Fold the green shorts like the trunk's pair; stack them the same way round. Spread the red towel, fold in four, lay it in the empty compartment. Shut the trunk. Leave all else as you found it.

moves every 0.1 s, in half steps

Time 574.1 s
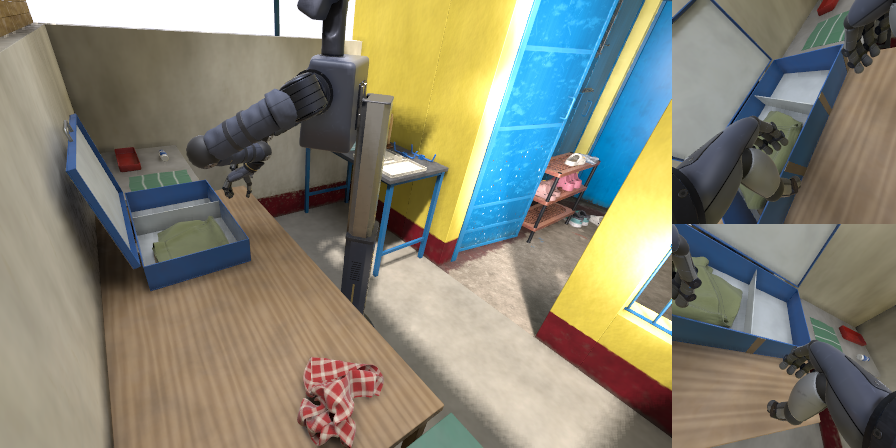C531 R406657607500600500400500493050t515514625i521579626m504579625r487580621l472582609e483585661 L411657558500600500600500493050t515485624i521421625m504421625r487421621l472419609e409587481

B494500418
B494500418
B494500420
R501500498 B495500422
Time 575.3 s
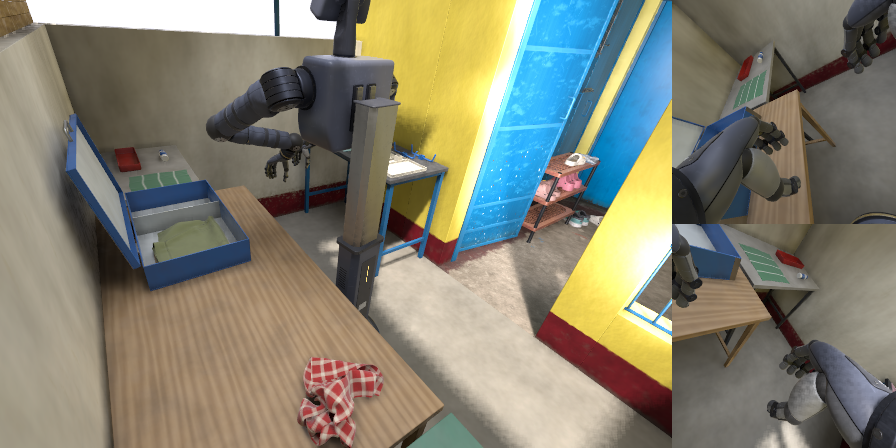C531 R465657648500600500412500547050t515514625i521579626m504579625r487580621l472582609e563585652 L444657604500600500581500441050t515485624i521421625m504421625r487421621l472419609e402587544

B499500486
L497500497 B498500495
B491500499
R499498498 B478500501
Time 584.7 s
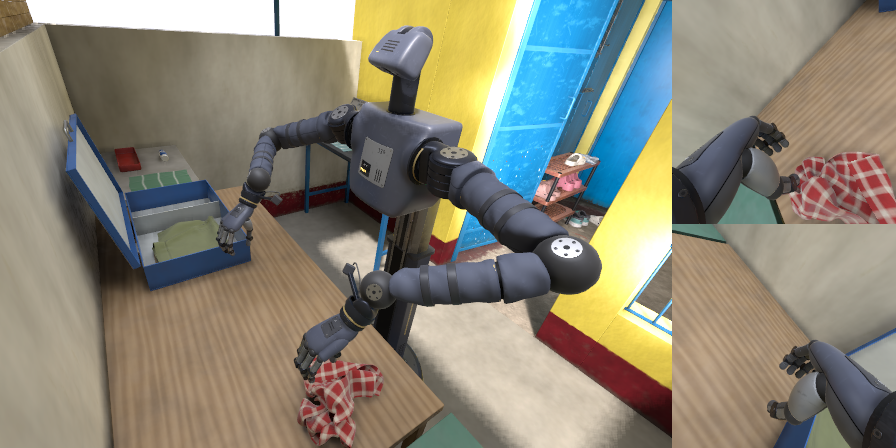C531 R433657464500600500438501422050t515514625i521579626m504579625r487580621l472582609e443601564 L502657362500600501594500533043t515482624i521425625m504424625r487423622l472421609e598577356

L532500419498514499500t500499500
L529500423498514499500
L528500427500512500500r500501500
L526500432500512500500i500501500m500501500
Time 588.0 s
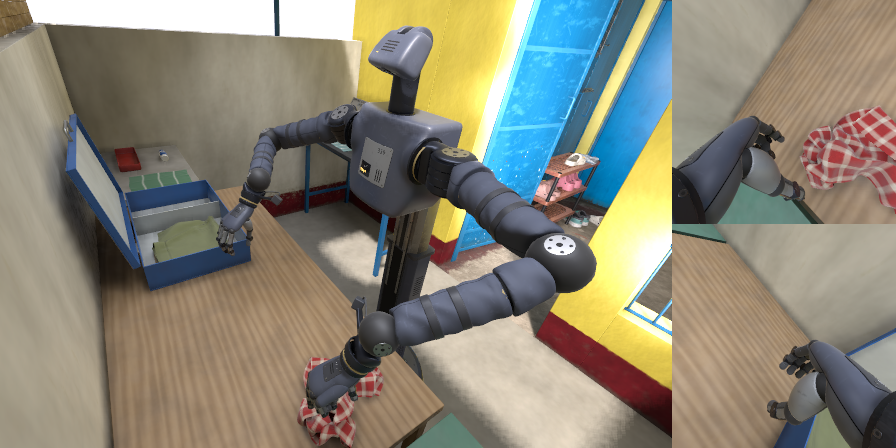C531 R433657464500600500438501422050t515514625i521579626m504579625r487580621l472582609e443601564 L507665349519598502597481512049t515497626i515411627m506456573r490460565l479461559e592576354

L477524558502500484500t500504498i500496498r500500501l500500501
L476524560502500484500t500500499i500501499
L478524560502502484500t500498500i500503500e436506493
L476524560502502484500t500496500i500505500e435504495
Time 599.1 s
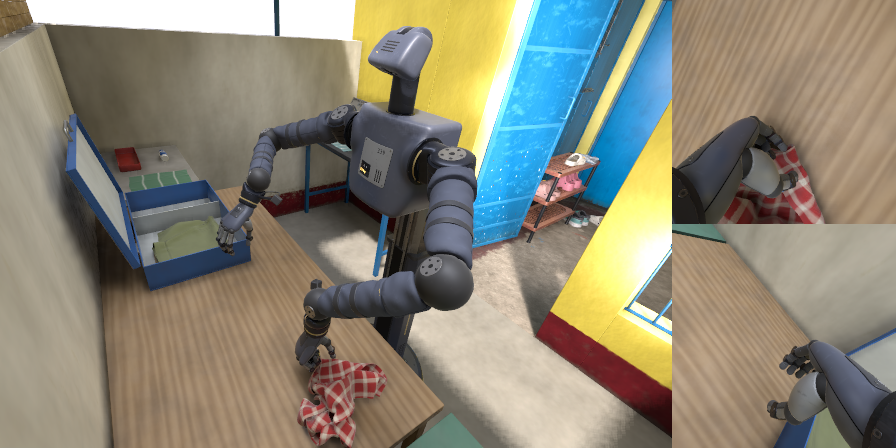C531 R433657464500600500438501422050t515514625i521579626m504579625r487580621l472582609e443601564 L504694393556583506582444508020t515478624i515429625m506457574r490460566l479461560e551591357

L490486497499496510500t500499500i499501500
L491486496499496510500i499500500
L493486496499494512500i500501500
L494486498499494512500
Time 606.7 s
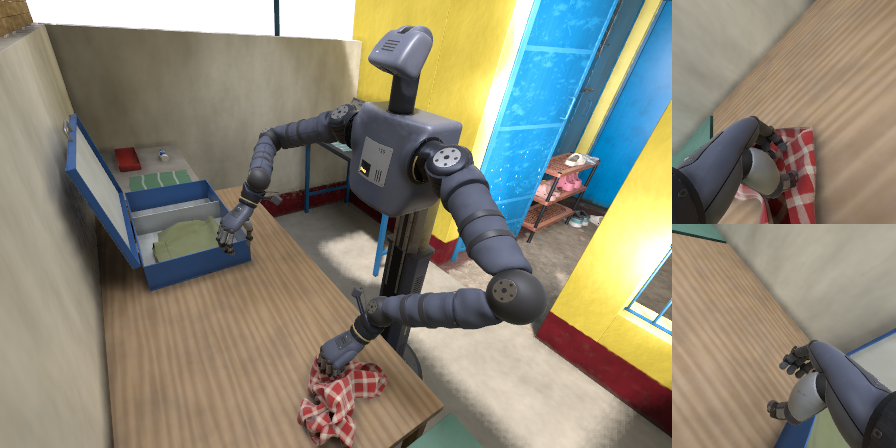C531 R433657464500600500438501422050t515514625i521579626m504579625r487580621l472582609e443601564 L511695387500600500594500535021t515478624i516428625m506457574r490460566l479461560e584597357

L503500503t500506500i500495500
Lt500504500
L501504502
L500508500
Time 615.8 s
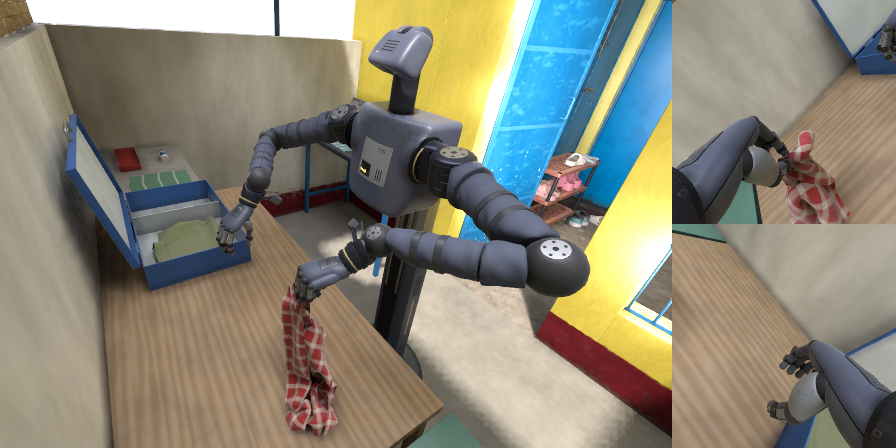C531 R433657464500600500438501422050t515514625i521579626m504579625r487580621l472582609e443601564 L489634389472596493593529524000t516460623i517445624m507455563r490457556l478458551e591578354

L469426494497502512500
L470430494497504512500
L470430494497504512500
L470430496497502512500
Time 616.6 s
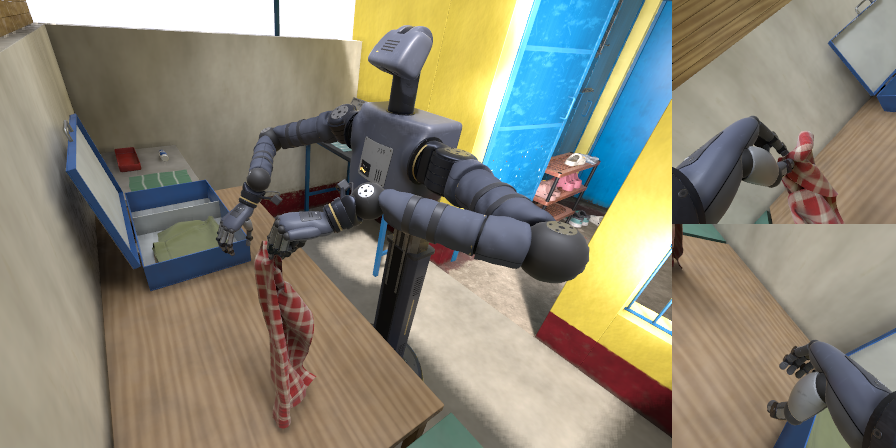C531 R433656464500600500438500422050t515514625i521579626m504579625r487580621l472582609e443600564 L474603387455589491587545519000t516460623i517445625m507455563r490457556l478458551e586570353

L461424500497502512500e470480496
L460424502497502512500e468474498
L460424504498502514500
L460424504498502514500
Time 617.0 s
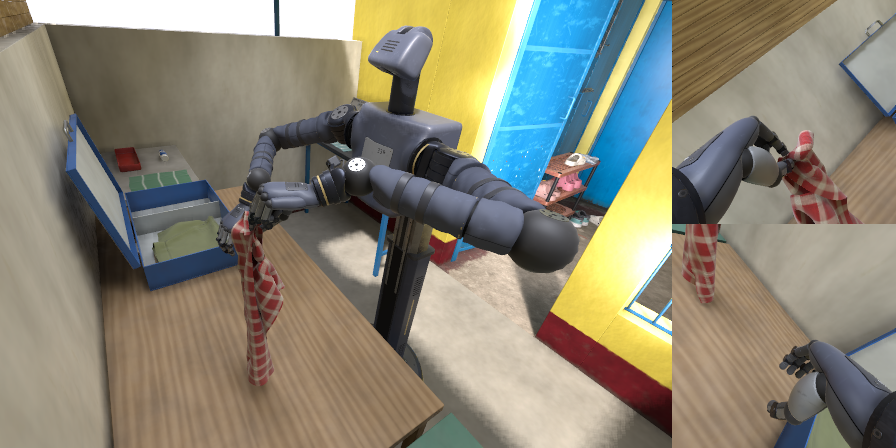C531 R433657464500600500438501422050t515514625i521579626m504579625r487580621l472582609e443601564 L465586388447584491583554516000t516460623i517445625m507455563r490457556l478458551e580565353

L460424504497502512500
L462430502497502512500
L464434503497504512500
L466438503499504512500e474478504
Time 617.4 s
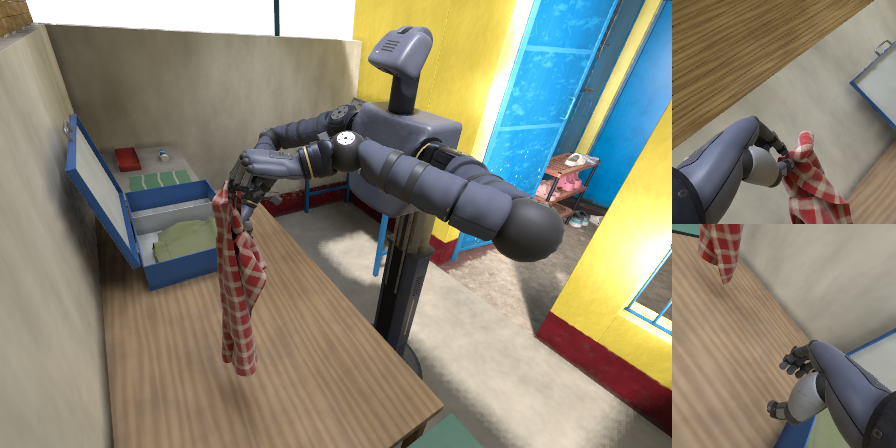C531 R433657464500600500438501422050t515514625i521579626m504579625r487580621l472582609e443601564 L456571388440580490578561513000t516460623i517445625m507455563r490457556l478458551e573560353

L470442505499502512500e476478504
L472448505496502514500
L476454504496502514500
L481464503499502512500
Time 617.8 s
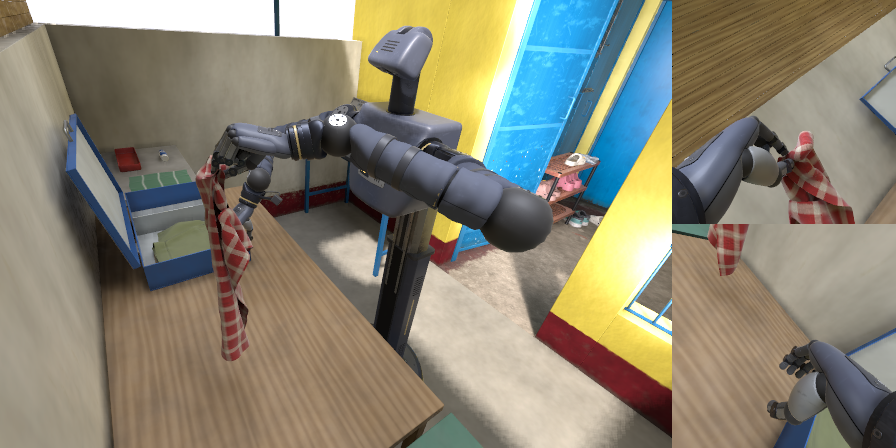C531 R433657464500600500438501422050t515514625i521579626m504579625r487580621l472582609e443601564 L450560389433574490573568511000t516460623i517445625m507455563r490457556l478458551e568557354

L485472502499502512500
L491484502
hold
hold
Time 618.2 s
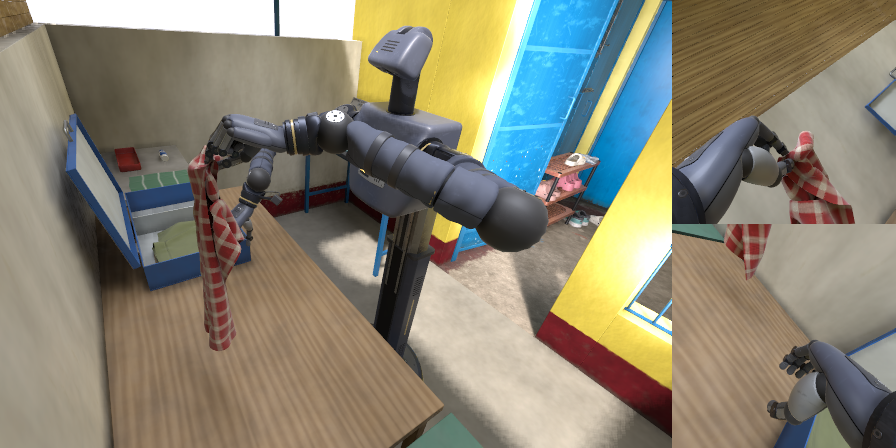C531 R433657464500600500438501422050t515514625i521579626m504579625r487580621l472582609e443601564 L448557390430571490570571510000t516460623i517445625m507455563r490457556l478458551e566557354

hold
hold
hold
hold
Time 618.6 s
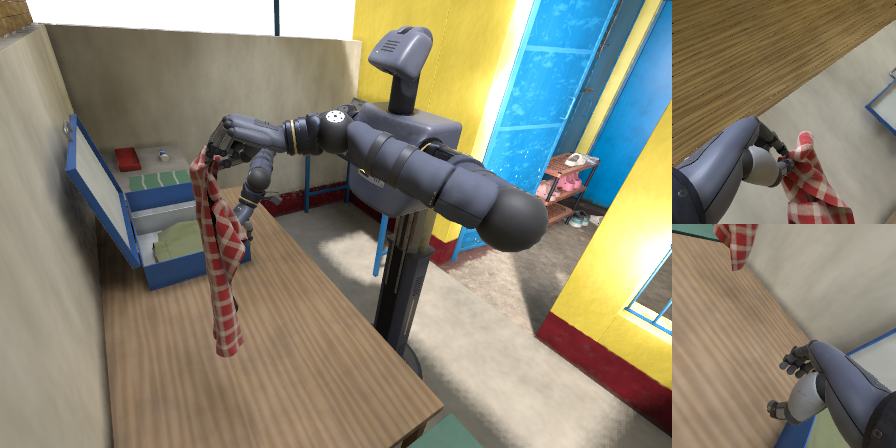C531 R433657464500600500438501422050t515514625i521579626m504579625r487580621l472582609e443601564 L448557390430571490570571510000t516460623i517445625m507455563r490457556l478458551e566557354

hold
hold
hold
hold
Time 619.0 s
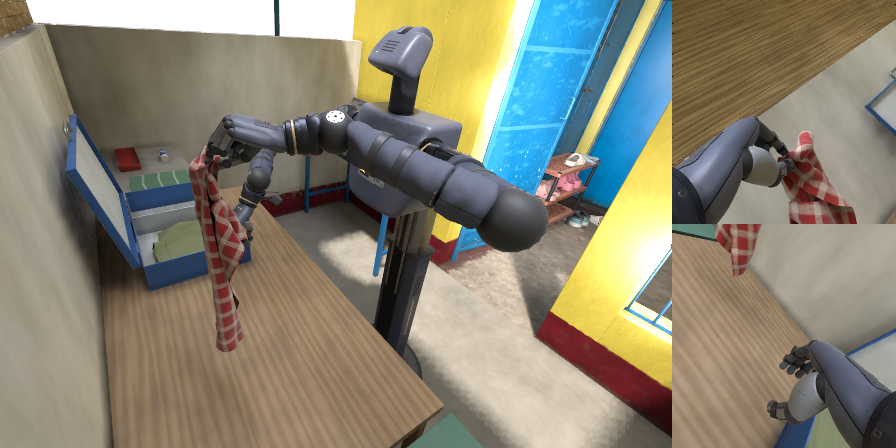C531 R433657464500600500438501422050t515514625i521579626m504579625r487580621l472582609e443601564 L448557390430571490570571510000t516460623i517445625m507455563r490457556l478458551e566557354

hold
hold
hold
hold
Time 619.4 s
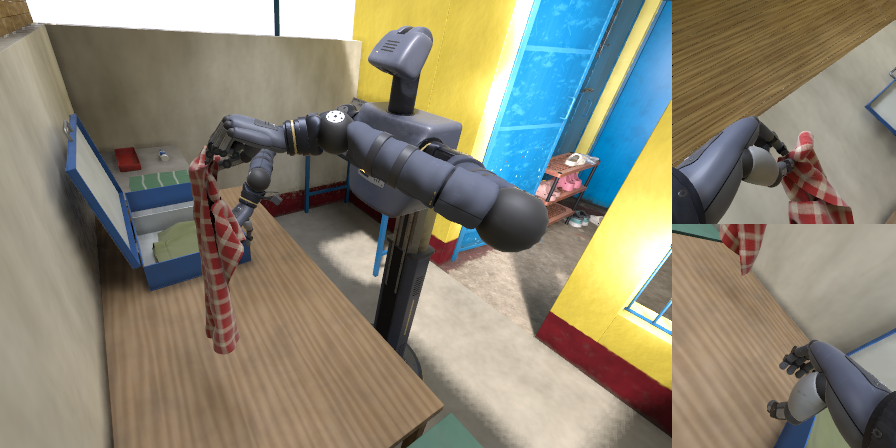C531 R433657464500600500438501422050t515514625i521579626m504579625r487580621l472582609e443601564 L448557390430571490570571510000t516460623i517445625m507455563r490457556l478458551e566557354

hold
hold
hold
hold
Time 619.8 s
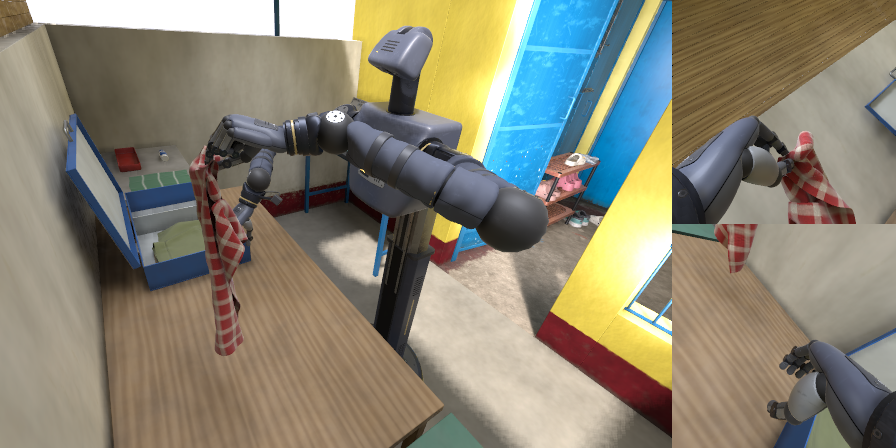C531 R433657464500600500438501422050t515514625i521579626m504579625r487580621l472582609e443601564 L448557390430571490570571510000t516460623i517445625m507455563r490457556l478458551e566557354

hold
hold
hold
hold
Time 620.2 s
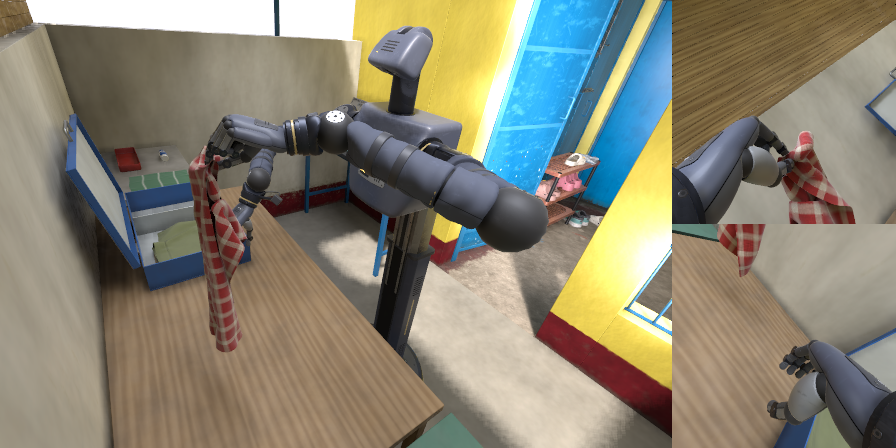C531 R433657464500600500438501422050t515514625i521579626m504579625r487580621l472582609e443601564 L448557390430571490570571510000t516460623i517445625m507455563r490457556l478458551e566557354

hold
hold
hold
hold
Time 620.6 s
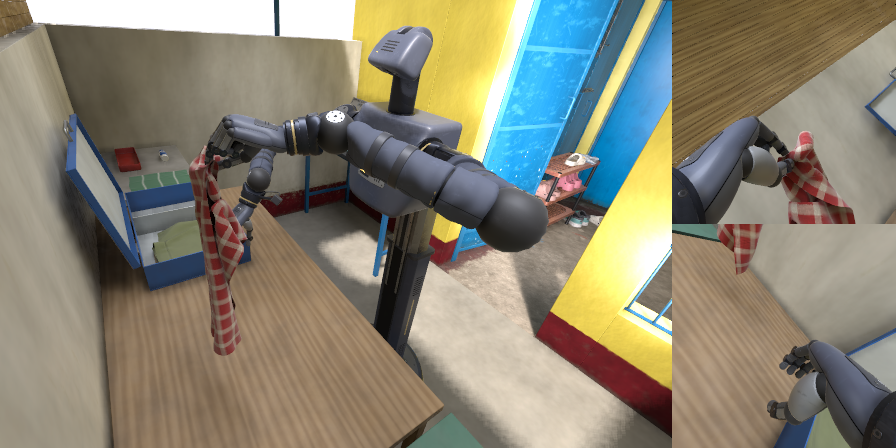C531 R433657464500600500438501422050t515514625i521579626m504579625r487580621l472582609e443601564 L448557390430571490570571510000t516460623i517445625m507455563r490457556l478458551e566557354

hold
hold
hold
hold
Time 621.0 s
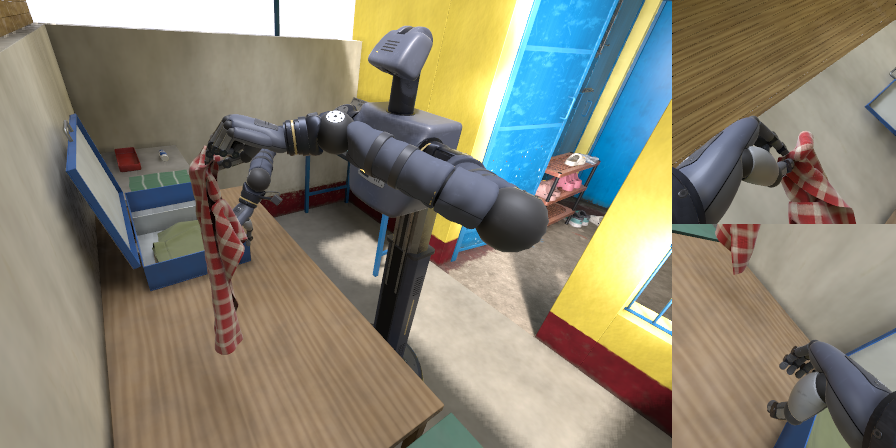C531 R433657464500600500438501422050t515514625i521579626m504579625r487580621l472582609e443601564 L448557390430571490570571510000t516460623i517445625m507455563r490457556l478458551e566557354

hold
hold
hold
hold
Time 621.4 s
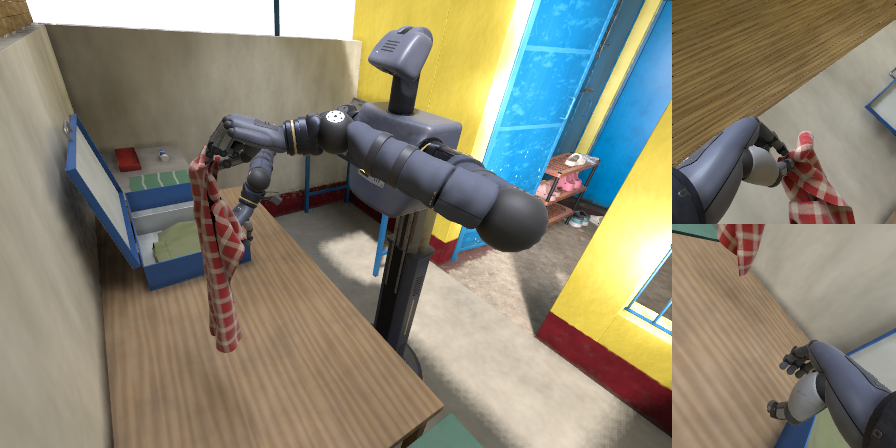C531 R433657464500600500438501422050t515514625i521579626m504579625r487580621l472582609e443601564 L448557390430571490570571510000t516460623i517445625m507455563r490457556l478458551e566557354

hold
hold
hold
hold
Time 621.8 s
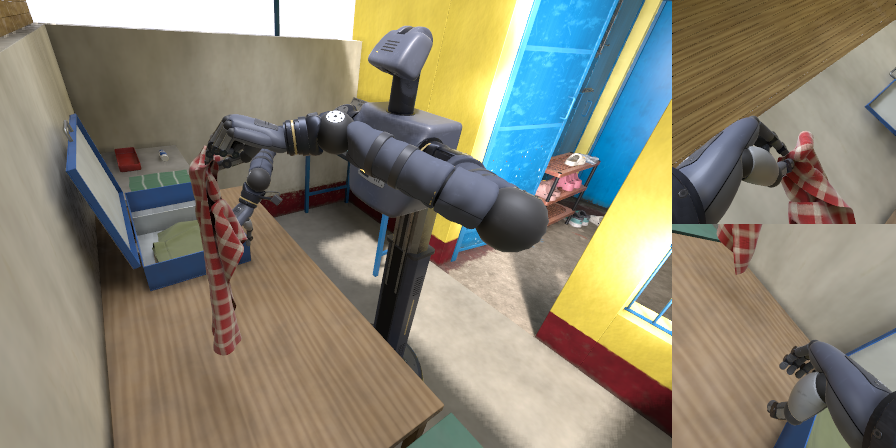C531 R433657464500600500438501422050t515514625i521579626m504579625r487580621l472582609e443601564 L448557390430571490570571510000t516460623i517445625m507455563r490457556l478458551e566557354

hold
hold
R501500498m500501500l500501500
R504500491494504498500
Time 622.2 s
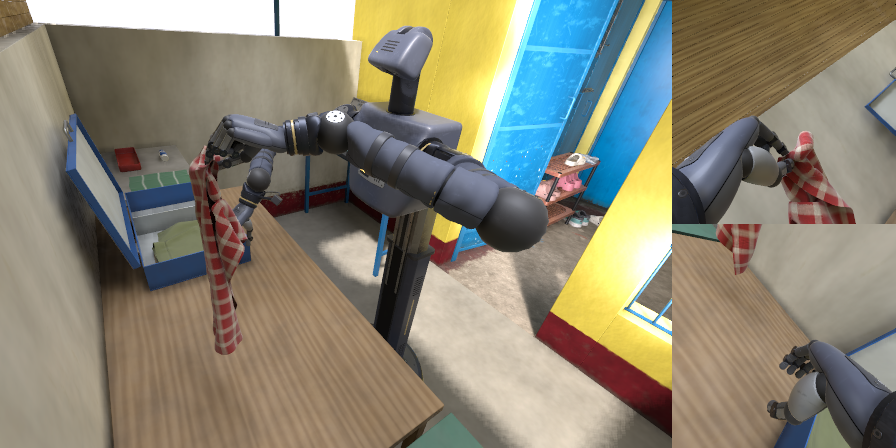C531 R433657464500600500437500422050t515514625i521579626m504580625r487580621l472582609e443601564 L448557390430571490570571510000t516460623i517445625m507455563r490457556l478458551e566557354

R507502481490510499500t500499500
R509502473486512498500
R510504470484514498500i500501500r501501500
R509504467482516497500
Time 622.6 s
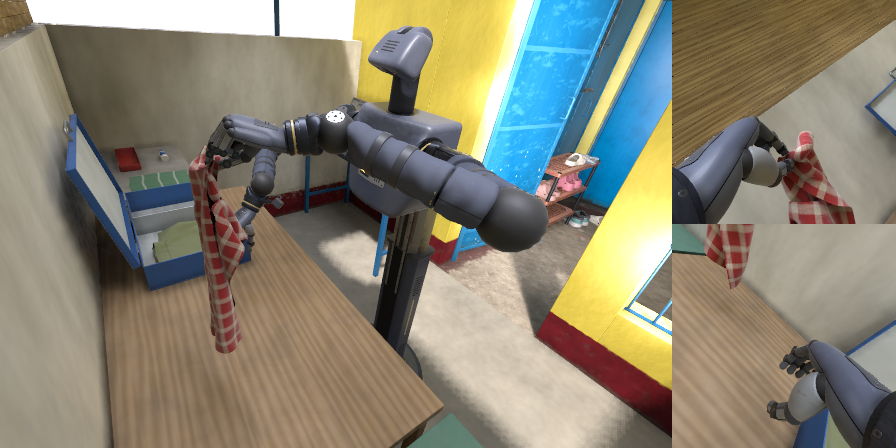C531 R435657458501600491431494428051t515514625i521580626m504580625r487580621l472583609e444605562 L448557390430571490570571510000t516460623i517445625m507455563r490457556l478458551e566557354

R511506466482518497500t500499500m500501500r500501500l500501500
R512506462480518497500 L500500500
R515506458478518496500t500499500i500501500r500501500
R516506457478520496500
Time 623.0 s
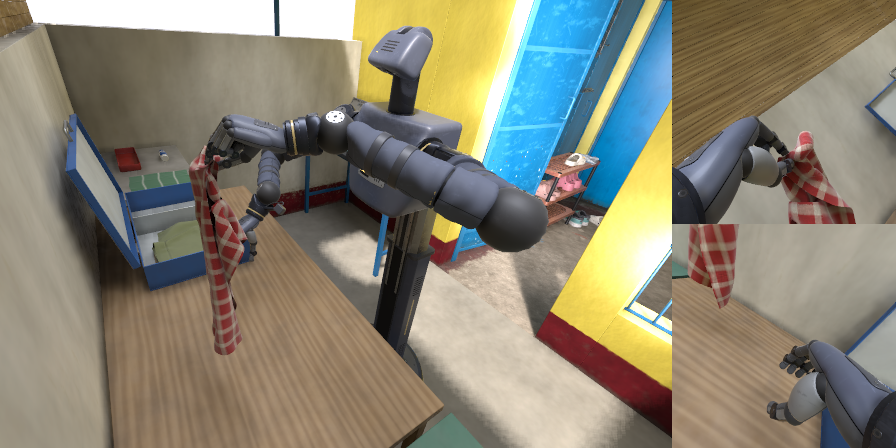C531 R438658448502596474421485441053t515513625i521581626m504581625r488581621l472583609e446613557 L448557389430571490570571510000t516460623i517445625m507455563r490457556l478458551e566557354

R514506456476522498500t500499500m500501500r500501500l500501500
R514506454476522498500
R517508453476524496500t500499500i500501500m500501500r500501500e526548465
R517508451474524495500e529548462
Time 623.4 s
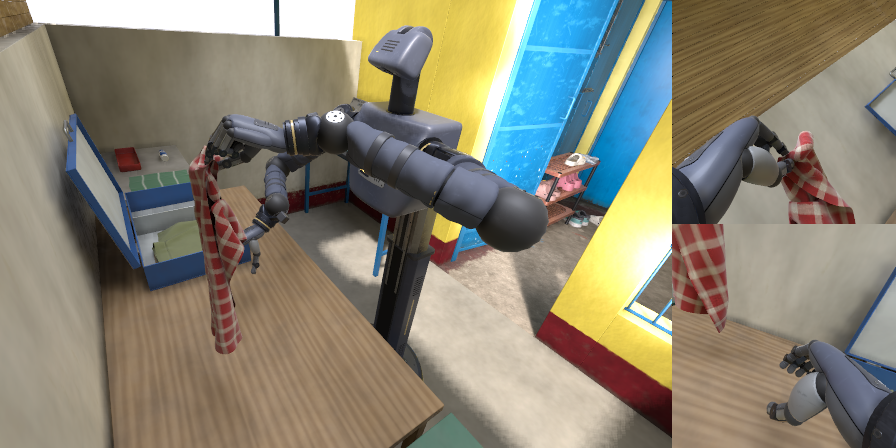C531 R441660437498590457411479459055t515512625i521581626m504582625r488582621l472584609e451623550 L448557390430571490570571510000t516460623i517445625m507455563r490457556l478458551e566557354

R517508451474524497500t500499500m500501500l500501500
R517508451474524497500
R517508451474522497500t500499500i500501500r500501500
R517508451474522497500
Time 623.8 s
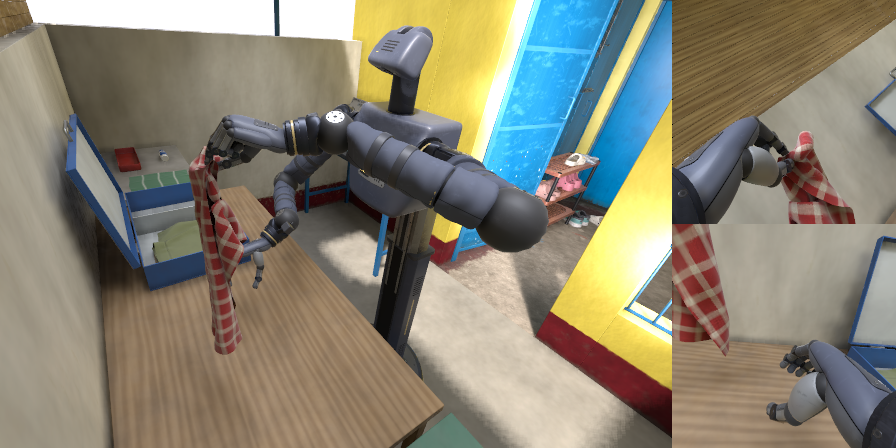C531 R444661426491580441405475479056t515511625i521582626m504582625r488583621l472585609e460635541 L448557389430571490570571510000t516460623i517445625m507455563r490457556l478458551e566557354

R517508451476524498500t500499500m500501500r500501500e546542450
R517510451476522496500e545536448
R517508453476522496500t500499500i500501500m500501500r500501500l501501500e546532450
R516508455476522498500e548528451
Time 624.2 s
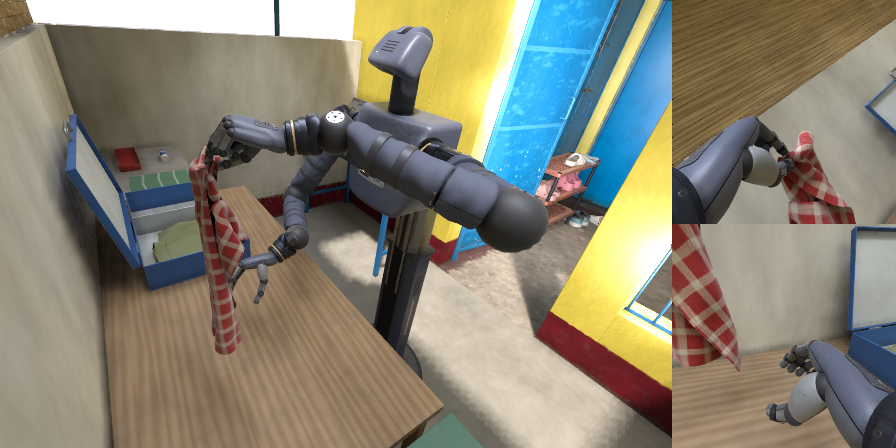C531 R447662415482568429403476501058t515510625i522583626m504583625r488584621l472586609e470643530 L448557389430571490570571510000t516460623i517445625m507455563r490457556l478458551e566557354

R516508457478520498500t500499500m500501500r500501500
R515506458478518496500
R515506460480518497500t500499500i499501500m500501500r500501500l500501500
R514506464482518497500
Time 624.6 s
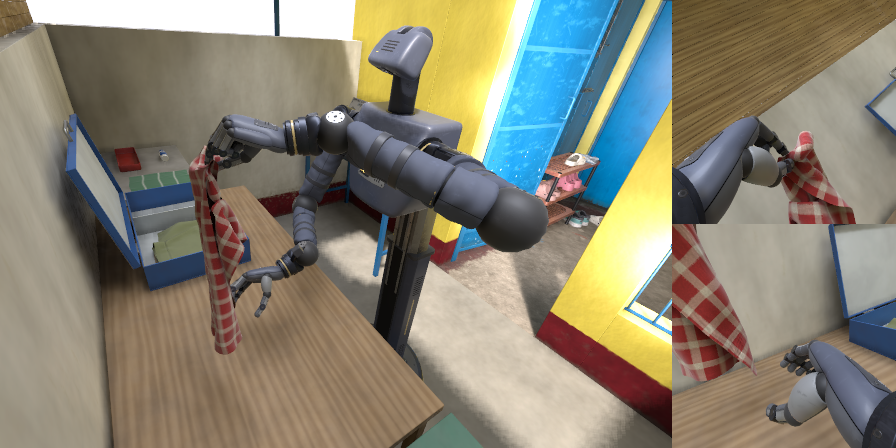C531 R450663405473557422404479518059t515510625i521584626m504584625r488585621l473587609e480647519 L448557389430571490570571510000t516460623i517445625m507455563r490457556l478458551e566557354

R512506468484516498500t500499500i500501500m500501500
R511506472486514498500i500501500
R509504473486512498500t500499500i500501500r500501500
R508502477488510497500
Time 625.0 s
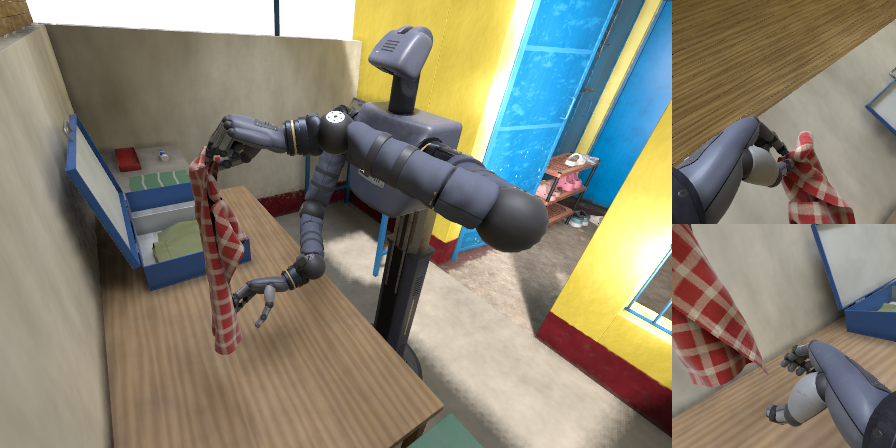C531 R452664399466549420406483529061t515509625i521585626m504585625r487585621l473588609e487648511 L448557389430571490570571510000t516460623i517445625m507455563r490457556l478458551e566557354

R507502483492508498500
R504502491
hold
hold
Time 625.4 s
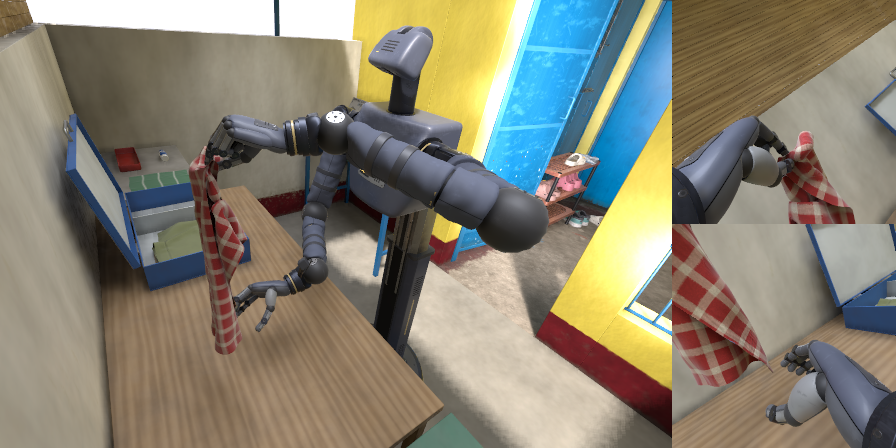C531 R453665397464547420407484532061t515509625i521585626m504585625r487586621l473588609e490648507 L448557389430571490570571510000t516460623i517445625m507455563r490457556l478458551e566557354

hold
R489496495t500502500i500499500m500499500r500499500l500499500e487494495
R478492488t501507500i500497500m500498500r500497500l500497500e480490489
R474490483498500499500t500502500i500499500m500499500e471486484
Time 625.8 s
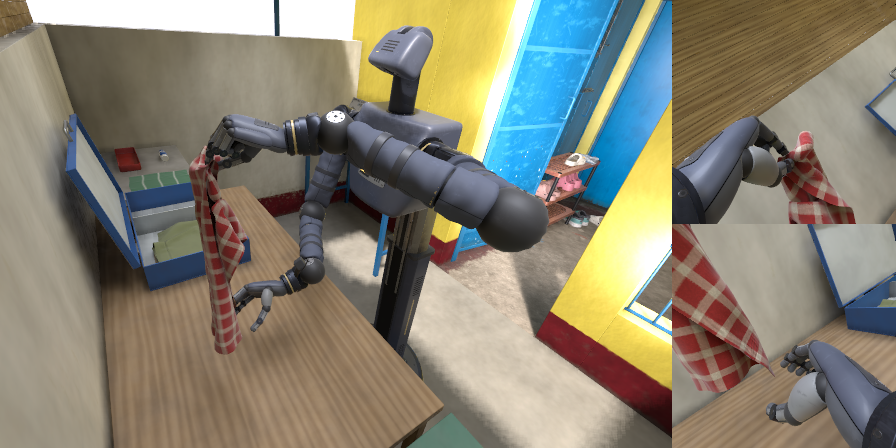C531 R450664395464547419407485532056t515512625i521583626m504584625r487584621l473585609e488647506 L448557389430571490570571510000t516460623i517445625m507455563r490457556l478458551e566557354

R472490480t501509499i500495499m500496499r500497500l500497500e466482481
R472490482t500501500i500499500m500499500e472482482
R473490485t500508499i500496500m500497500r500497500l500498500e481486485
R480492489t499500500i500499500m500500501e485488488
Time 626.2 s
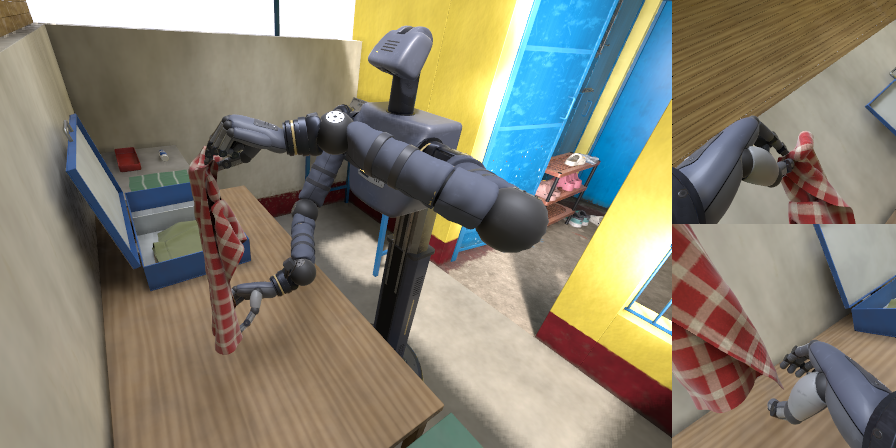C531 R444661392464547419407485532048t515518624i521580625m504581625r488581621l473582609e482643502 L448557389430571490570571510000t516460623i517445625m507455563r490457556l478458551e566557354

R486492492t500502500i500496500m500496500r500496500l500497500e484488492
R491496496t500501500i500495500m500495500r500495500l500496500e489492495
R495496497t500503500m500491500r500495500l500492500
Rt500503500i500495500m500495500r500495500l500496500
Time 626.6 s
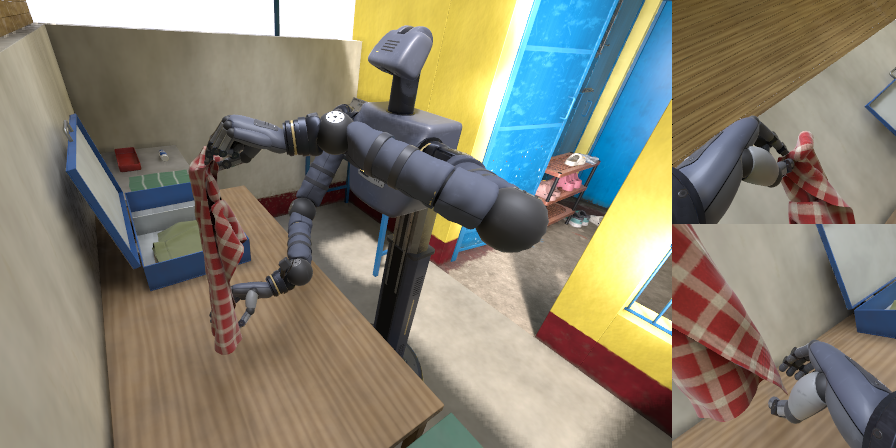C531 R442660390464547419407485532040t515520624i521575625m504574625r488575621l473576609e479642501 L448557389430571490570571510000t516460623i517445625m507455563r490457556l478458551e566557354

R498498499t500503500i500495500m500495500r500495500l500496500
Rt500507500i500492500m500495500r500492500l500496500
Rt500508500i500495500m500495500r500495500
Rt500503500i500495500m500495500r500495500l500496500
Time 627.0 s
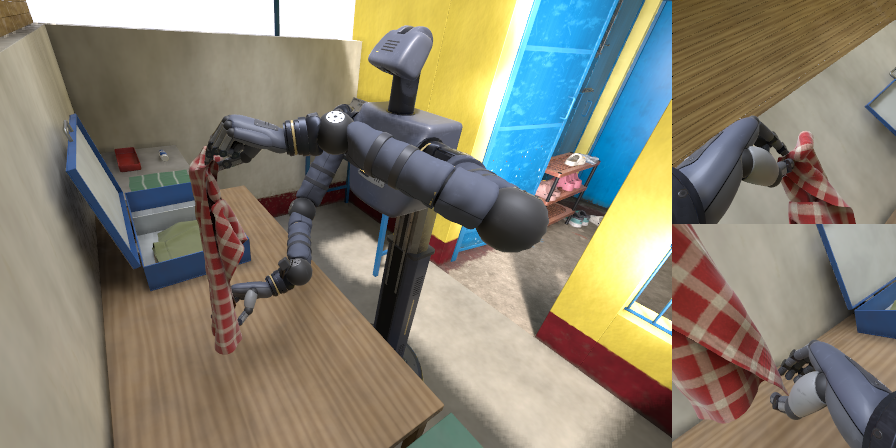C531 R442660390464547419407485532026t515527624i521567625m504568625r488568621l473572609e479642501 L448557389430571490570571510000t516460623i517445625m507455563r490457556l478458551e566557354

R500500500t500503500i500497500m500495500r500497500l500495500
Rt500503499m500499499r500497500
R500498500t501511498i500494499m500497499
Rt500503500i500495500m500495500r500495500l500495500
